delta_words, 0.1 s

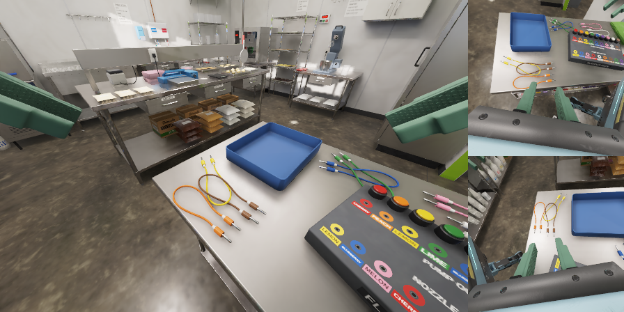R 207 82 174, -62 71 33, 47 0 88, 36. L -204 76 174, 62 71 34, 47 0 -88, 36. Base. Head 0 37. Camera 1287, 0 61 80, 100 0 0

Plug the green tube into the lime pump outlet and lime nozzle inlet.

R right 1 near 2 tipaway 0 L right 1 near 1 tipaway 0 B506503511 E499500
